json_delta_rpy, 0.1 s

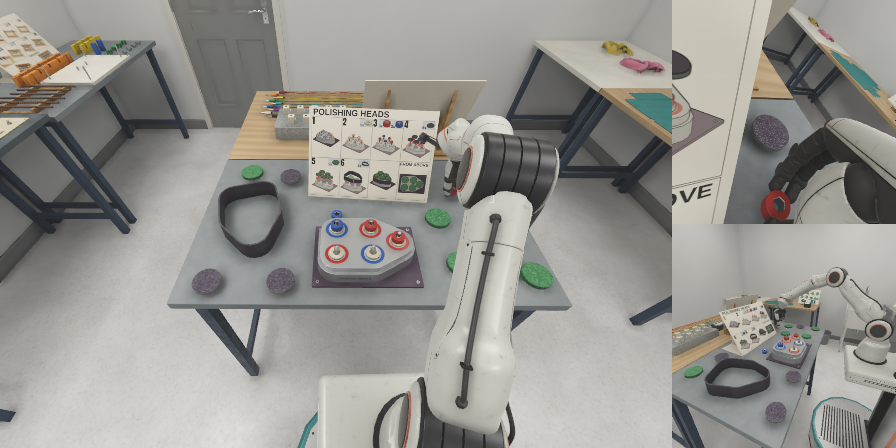R 773 -278 40, 0 0 -100, 59 -81 0, 27, tips 21 40 177, 34 89 179, 9 88 178, -14 57 90, -30 56 80. Base. Camera 22 153 713, 66 -2 -75, -3 -100 0

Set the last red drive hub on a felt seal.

{"arm": {"position": {"x": -11.1, "y": 16.5, "z": 11.0}, "rotation": {"roll": 0.0, "pitch": -0.2, "yaw": -1.0}, "grip": 0.09, "little": {"little_x": 0.2, "little_y": 0.8, "little_z": -1.6}}}
